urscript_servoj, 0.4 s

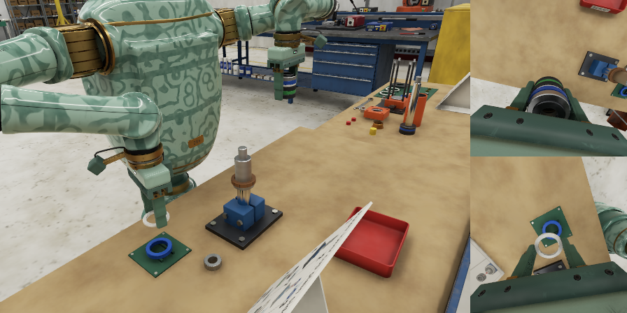R joints 101 69 -117 138 -132 88 -30, 312 -274 115, 0 -1 -100, -97 26 0, 51. L joints 110 46 -91 131 138 -110 121, 344 164 266, 0 0 -100, 1 -100 0, 56. Torso joints 352. Base. Camera 787 -565 510, -58 67 -46, 77 64 -4
servoj([1.7683, 1.1986, -2.0455, 2.4113, -2.3036, 1.5439, -0.5150]) # right
rq_move(136) # right
servoj([1.9186, 0.8105, -1.5953, 2.2898, 2.4144, -1.9212, 2.1085]) # left
rq_move(125) # left
set_torso([0.352])
set_base([0.000, 0.000, 0.0000])

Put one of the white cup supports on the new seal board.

servoj([1.6441, 1.1788, -2.0874, 2.3849, -2.4207, 1.4477, -0.4335]) # right
rq_move(159) # right
servoj([1.9217, 0.8104, -1.5949, 2.2898, 2.4181, -1.9223, 2.1094]) # left
rq_move(148) # left
